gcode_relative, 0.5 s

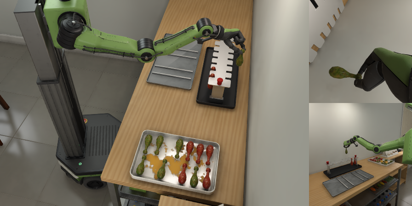R 840 -184 278, 62 -54 -57, 67 74 3, 6, tips 16 33 124, 16 61 125, 6 45 62, -10 43 56. Base. Camera 351 -1310 1200, 4 67 -74, 100 -8 -1

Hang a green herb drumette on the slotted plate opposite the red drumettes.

G91 G1 X-0.3 Y0.2 Z-18.1 A0.0 B0.0 C0.0 S0.0
